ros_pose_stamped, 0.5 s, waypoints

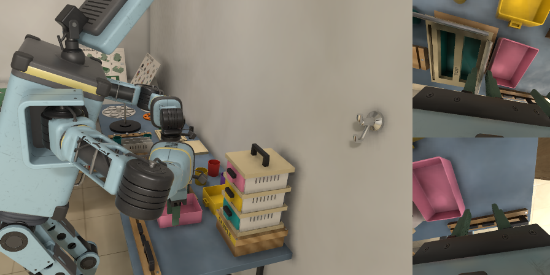R 330 -286 92, 0 0 -100, 0 -100 0, 48. L 376 -81 123, 0 0 -100, 0 -100 0, 20. Base. Camera 83 -1117 738, 35 85 -40, 93 -35 6
right_pose: {position: {x: 0.3303, y: -0.2863, z: 0.0921}, orientation: {x: -1.000, y: 0.001, z: 0.002, w: 0.002}}
right_gripper: {position: 0.0477}
left_pose: {position: {x: 0.3756, y: -0.0813, z: 0.1226}, orientation: {x: -1.000, y: 0.002, z: -0.001, w: 0.000}}
left_gripper: {position: 0.0198}
base: {forward: 0.0000, left: 0.0000, turn_left: 0.000}

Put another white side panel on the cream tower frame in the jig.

right_pose: {position: {x: 0.3302, y: -0.2864, z: 0.0918}, orientation: {x: -1.000, y: 0.001, z: 0.002, w: 0.002}}
left_pose: {position: {x: 0.3741, y: -0.0638, z: 0.1646}, orientation: {x: -1.000, y: 0.001, z: -0.001, w: 0.000}}
base: {forward: 0.0002, left: 0.0002, turn_left: 0.000}
